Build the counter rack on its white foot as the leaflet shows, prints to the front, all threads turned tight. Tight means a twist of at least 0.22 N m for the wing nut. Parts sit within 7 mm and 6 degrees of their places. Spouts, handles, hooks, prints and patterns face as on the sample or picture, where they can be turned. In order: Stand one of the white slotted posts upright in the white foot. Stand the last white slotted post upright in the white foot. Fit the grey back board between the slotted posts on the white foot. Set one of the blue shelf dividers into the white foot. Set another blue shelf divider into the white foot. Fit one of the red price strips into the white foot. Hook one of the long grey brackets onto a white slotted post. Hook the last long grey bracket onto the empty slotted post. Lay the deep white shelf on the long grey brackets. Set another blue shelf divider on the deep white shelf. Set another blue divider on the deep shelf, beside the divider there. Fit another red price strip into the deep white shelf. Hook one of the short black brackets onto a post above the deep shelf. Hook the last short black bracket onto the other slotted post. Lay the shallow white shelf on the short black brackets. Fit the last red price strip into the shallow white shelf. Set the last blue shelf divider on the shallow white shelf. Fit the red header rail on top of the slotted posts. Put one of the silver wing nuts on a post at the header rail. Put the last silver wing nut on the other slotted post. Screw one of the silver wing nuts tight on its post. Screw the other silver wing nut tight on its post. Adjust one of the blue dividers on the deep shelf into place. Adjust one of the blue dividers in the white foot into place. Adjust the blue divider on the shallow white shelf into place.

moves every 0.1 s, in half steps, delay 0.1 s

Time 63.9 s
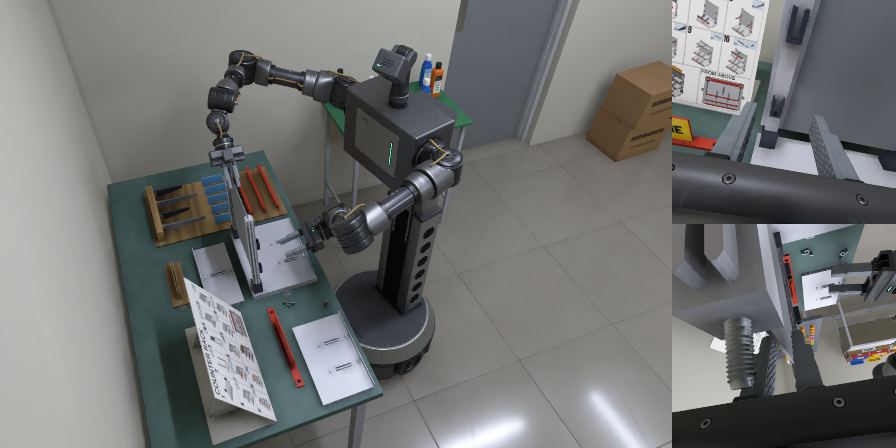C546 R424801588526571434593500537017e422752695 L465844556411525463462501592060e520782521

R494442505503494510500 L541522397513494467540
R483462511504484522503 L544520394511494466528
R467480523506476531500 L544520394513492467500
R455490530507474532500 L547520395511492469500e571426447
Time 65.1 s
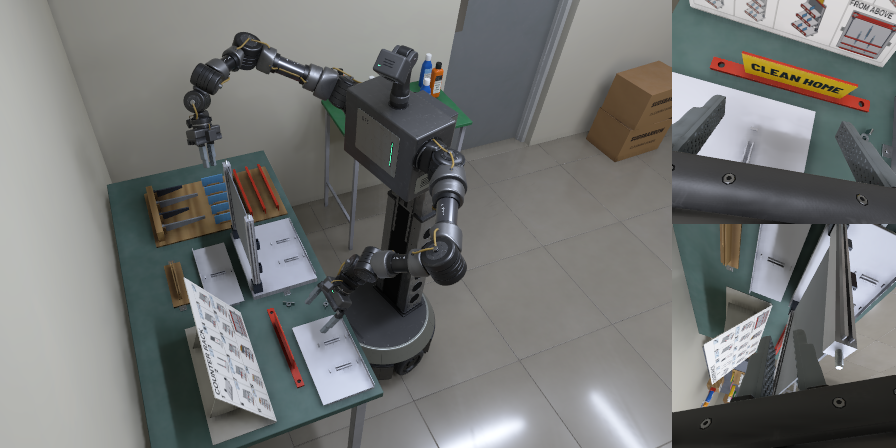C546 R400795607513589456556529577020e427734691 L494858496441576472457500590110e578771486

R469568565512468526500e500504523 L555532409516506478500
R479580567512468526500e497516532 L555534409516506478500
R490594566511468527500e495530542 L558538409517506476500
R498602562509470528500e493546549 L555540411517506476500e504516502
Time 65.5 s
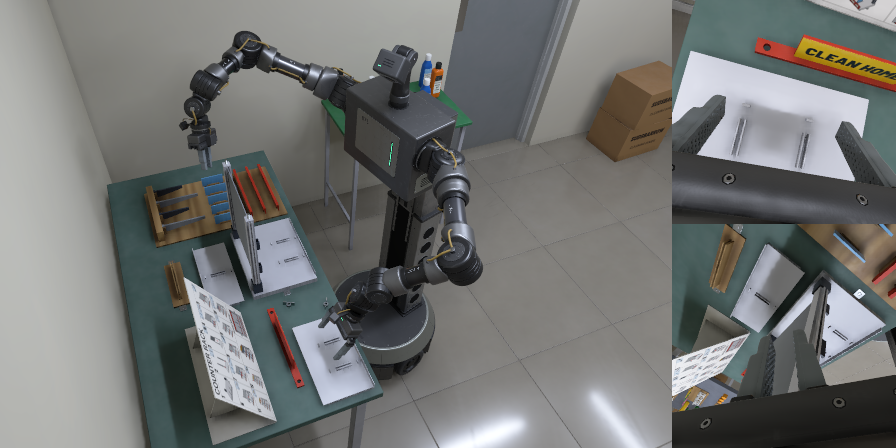C546 R395809620506594466532531590020e427735694 L505865478453587483460496592110e589770484

R506606553509470528500e490556546 L553546418517506474500
R510604545509470528500e491554535 L549556426517506474500
R511596534509472528500 L532552450511504481500
R512592526512472529500e493546513 L517550474504502489500
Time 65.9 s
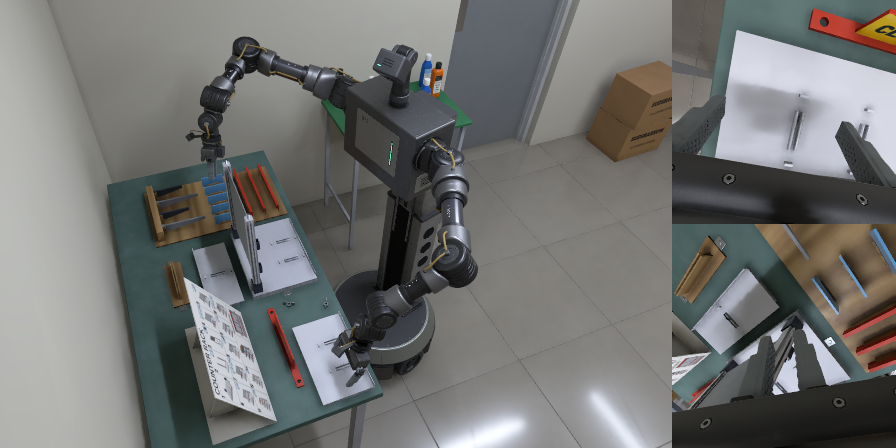C546 R396830630494596472506528596020e425744703 L515875462468595496463491593110e586773485

R513586520514472527500e490548500 L507532492501500494500
R514582515514470527500e489550493
R513582510517472528500e488552481
R513584507520472525500
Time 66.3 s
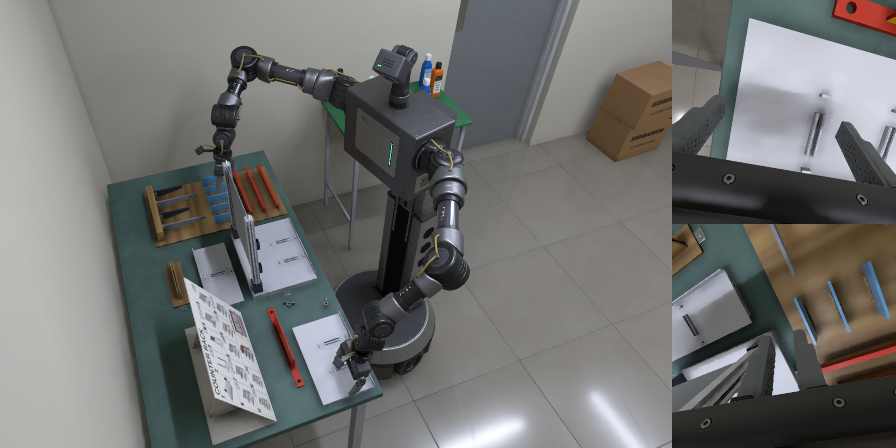C546 R398848634480596478482518597020e423754704 L516880460471596497463491593110e581777485

R512594506520474522500 L500500500
R510600503518478519500
R507590499511484511500e492566473
R503568500505492506500e497554487
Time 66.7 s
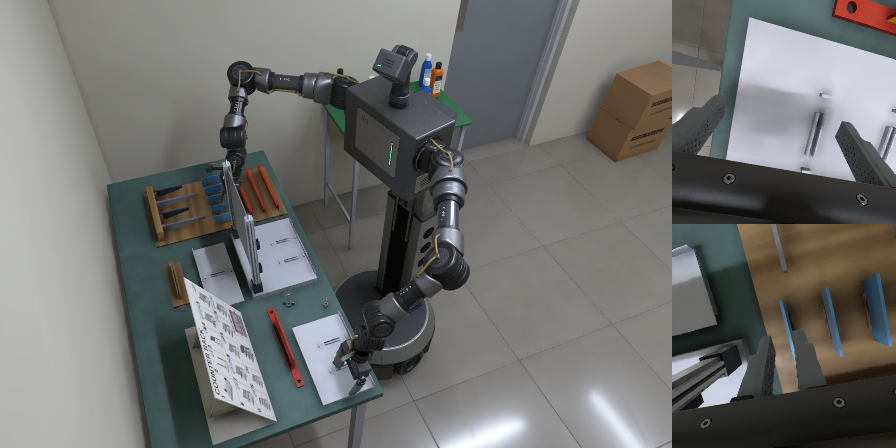C546 R400867635469594487465502593020e421764696 L516880460471596497463492593110e581777485

R501540502e499534498
hold
hold
hold
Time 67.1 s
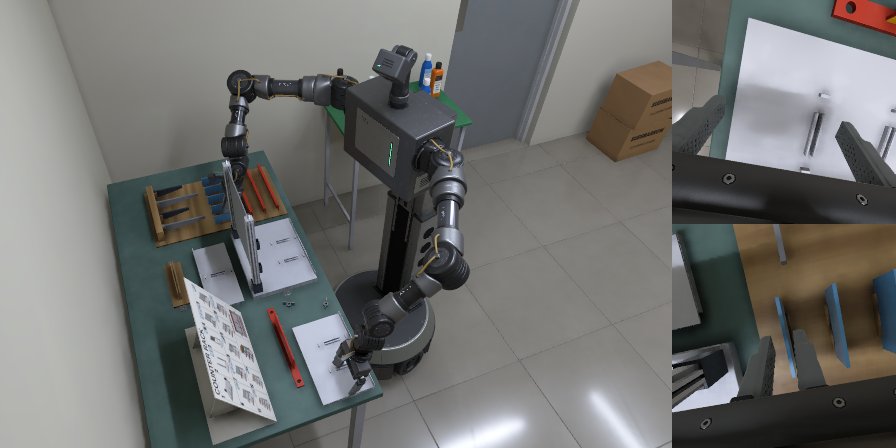C546 R400874635468594487463500593020e420772694 L516880460471596497463492593110e581777485

hold
hold
hold
R498500501
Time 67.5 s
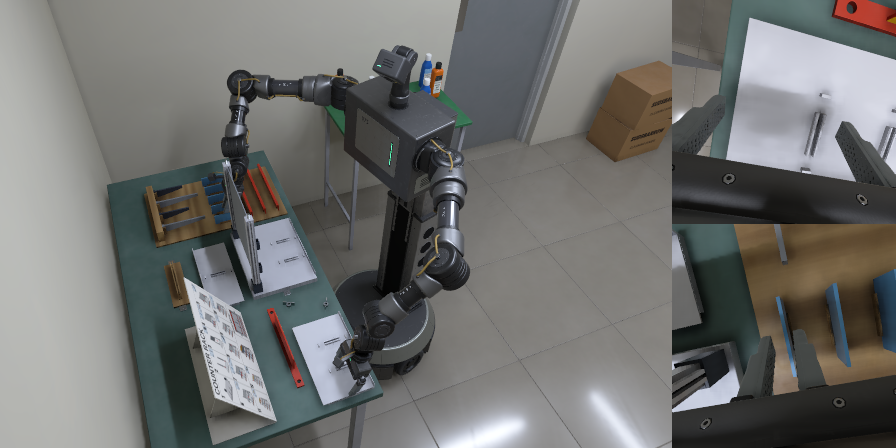C546 R401873635468594487463500593020e421772695 L516880460471596497463492593110e582777485

hold
hold
R500514500
R500528503502500499500
R500536503
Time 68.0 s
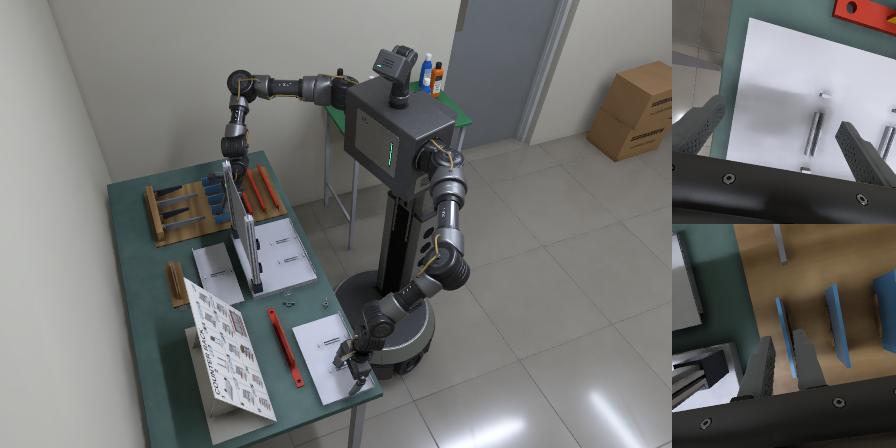C546 R400875635468594487463500593020e420774694 L516880460471596497463492593110e582777485

R500536500
R500534500
R500530500
R501518502
